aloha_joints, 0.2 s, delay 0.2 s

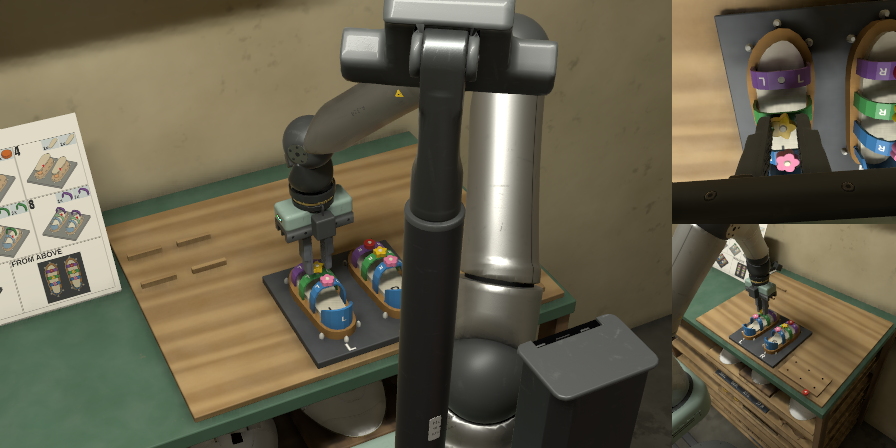R joints 40 34 55 118 141 -50 38, 473 26 102, -2 -3 -100, 1 -100 3, 20. Torso joints 542. Base. Camera -688 532 1141, 72 -33 -61, -42 -91 -1
[0.704, 0.601, 0.969, 2.056, 2.454, -0.874, 0.664, 0.19, 0.542, 0.000, 0.000, 0.000]

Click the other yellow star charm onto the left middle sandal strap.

[0.678, 0.627, 0.936, 2.061, 2.423, -0.848, 0.686, 0.00, 0.542, 0.000, 0.000, 0.000]
